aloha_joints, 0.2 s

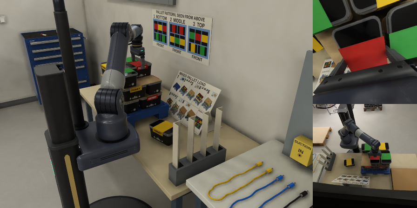R joints -53 51 42 0 87 48, 422 480 340, 0 0 -100, -9 100 0, 109. Torso joints 524. Base. Camera -241 -1004 841, 42 79 -44, 88 -48 -2
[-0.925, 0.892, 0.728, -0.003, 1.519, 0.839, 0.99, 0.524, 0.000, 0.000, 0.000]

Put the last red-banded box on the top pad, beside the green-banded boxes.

[-0.921, 0.887, 0.739, 0.004, 1.506, 0.834, 1.00, 0.525, 0.000, 0.000, 0.000]
